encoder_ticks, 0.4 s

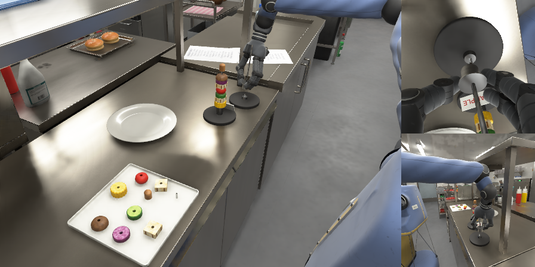R joints 131 51 -130 89 -71 46 -40, 790 -401 963, -5 41 -91, -98 17 13, 27, tips 0 -20 178, 15 27 181, -15 34 178. Torso joints 480. Base. Camera 55 542 1552, 59 -55 -59, -68 -74 1
3538,2629,572,3063,1241,2566,1589,27,0,-20,178,15,27,181,-15,34,178,480,0,0,2048

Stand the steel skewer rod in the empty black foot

3520,2608,563,3050,1227,2578,1583,13,0,-16,177,15,22,180,-15,34,178,480,0,0,2048
